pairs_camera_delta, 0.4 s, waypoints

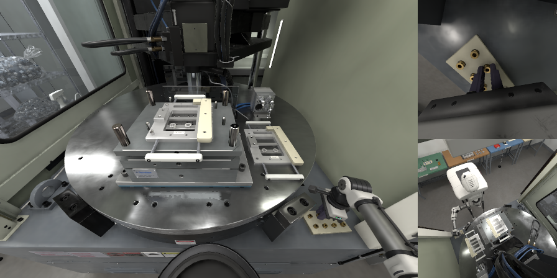R 493 335 616, 0 76 64, 35 -61 72, 14. Base. Head 0 40. Camera 686, 0 -77 -64

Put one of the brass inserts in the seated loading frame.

position x=-4 y=-112 z=-93 rotation rx=+0.0 ry=+0.0 rz=+0.0 grip=-14 | base forward=+0 left=+0 turn_left=+0.0
